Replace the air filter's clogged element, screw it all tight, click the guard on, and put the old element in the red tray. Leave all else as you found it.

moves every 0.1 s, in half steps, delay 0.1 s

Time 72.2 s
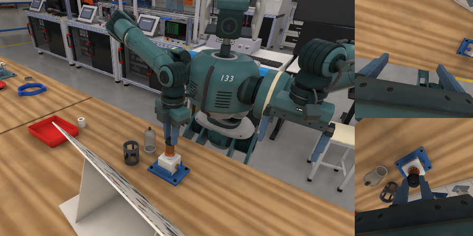C531 R501607391500600499578499438024e454537448 L572581356499600500417499556110e639535387

R500498504502388500500e480528493
R500498504502388500500
R500498504500388500500
R500498504500388502500
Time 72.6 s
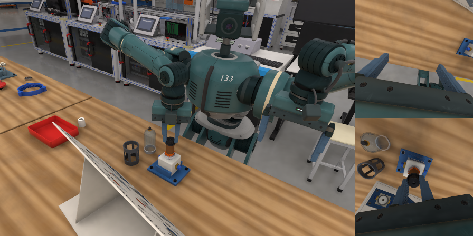C531 R501607391500600499600500504024e451541447 L571581356499600500417499556110e639535387

R500498504500388502500
R500498502502388502500e491524491
R502498502502388502500
R502498504500388502500
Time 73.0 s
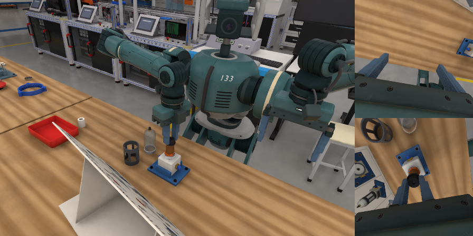C531 R501607391500600500557500582024e448549444 L571581356499600500417499556110e639535387

R502498504500388500500
R502498504500390500500e492522495
R502496504500390500500
R502496504500388500500
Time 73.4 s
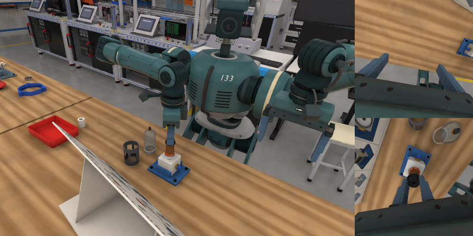C531 R501607391500600500480500598024e446554443 L571581356499600500417499556110e639535387

R502496504500388500500
R502496504500388500500e496518496
R502496504500388500500
R502496504500388502500
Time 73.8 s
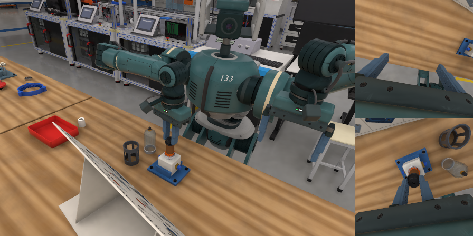C531 R501607391500600500415500552024e446559442 L571581356499600500417499556110e639535387

R502496504500388502500
R502496504500390500500
R502496504500402500500e498510498
R502496504500420502500
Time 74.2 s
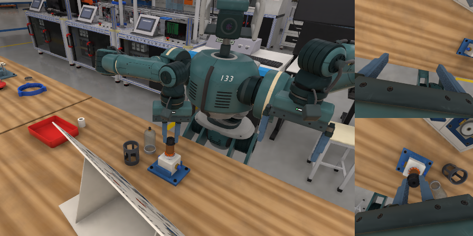C531 R501607391500600499403500475024e445563441 L571581356499600500417499556110e639535387

R500496504502452502500
hold
hold
R500496504500498500500
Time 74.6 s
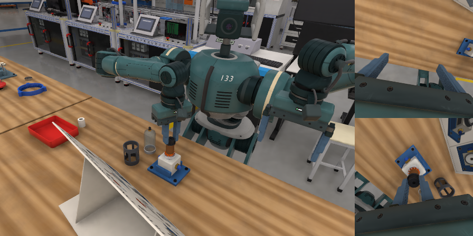C531 R501607391500600499414500449024e445564440 L571581356499600500417499556110e639535387

hold
R500500502500500500500
hold
hold
hold
R500500500500500500500
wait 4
R500500500500500500514
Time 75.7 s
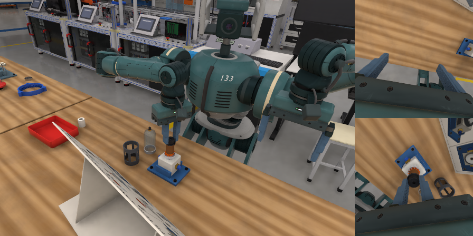C531 R501607391500600499414500450024e445564440 L571581356499600500417499556110e639535387

R500500500500500500513
hold
hold
R500498502500512500500
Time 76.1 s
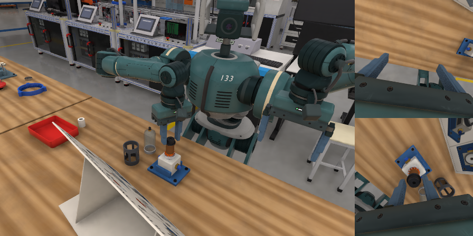C531 R501607391500600499413500450037e445564440 L571581356499600500417499556110e639535387

R500498504502540500500
R500498502502570500500
R500498500500594500500
R500498500500606500500
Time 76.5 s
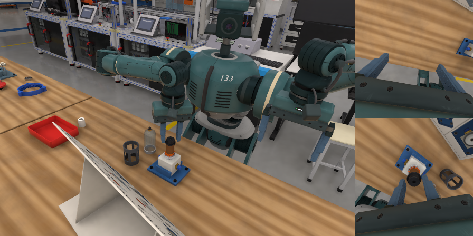C531 R501607392500600500400500495037e445562441 L571581356499600500417499556110e639535387

R500500500500608498500e501476508
R500500500500608498500
R500500500500608500500
R500500500500608500500
